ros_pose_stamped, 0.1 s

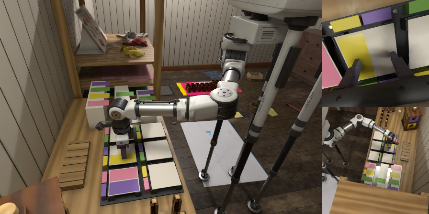R 778 201 47, 0 -7 -100, 2 -100 7, 62. Base. Camera 753 798 659, -18 -82 -55, -98 19 4
pose: {position: {x: 0.7785, y: 0.2011, z: 0.0473}, orientation: {x: 0.999, y: 0.010, z: -0.001, w: 0.035}}
gripper: {position: 0.0617}
base: {forward: 0.0000, left: 0.0000, turn_left: 0.000}

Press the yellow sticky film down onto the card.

pose: {position: {x: 0.8175, y: 0.2011, z: 0.0443}, orientation: {x: 0.999, y: 0.006, z: 0.000, w: 0.037}}
gripper: {position: 0.0618}
base: {forward: -0.0001, left: 0.0000, turn_left: 0.000}
